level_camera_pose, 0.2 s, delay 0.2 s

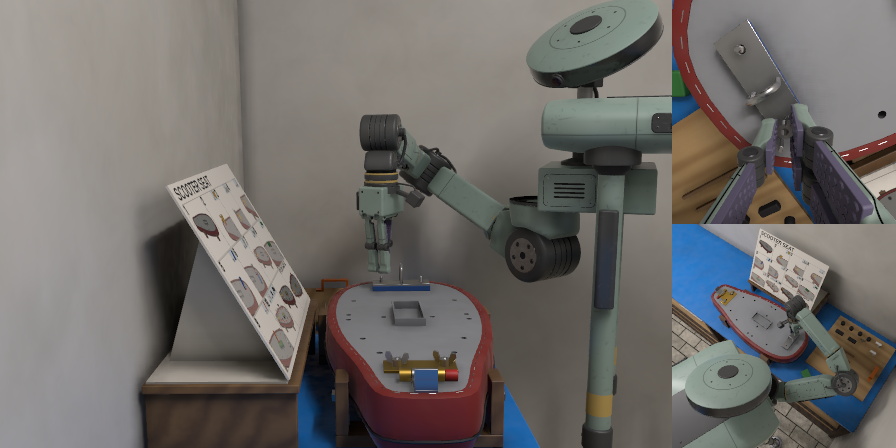R 83 279 1341, 0 100 0, -55 0 -84, 11. Base. Camera 451, 0 15 99, 100 2 0
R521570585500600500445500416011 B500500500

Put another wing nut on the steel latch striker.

R520570585500600500445500416000
